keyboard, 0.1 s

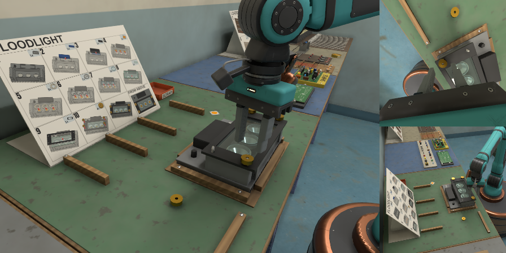R 126 257 437, 0 100 0, -69 0 73, 40. Camera 388, 2 47 88, 100 -4 0

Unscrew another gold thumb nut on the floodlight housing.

> f8
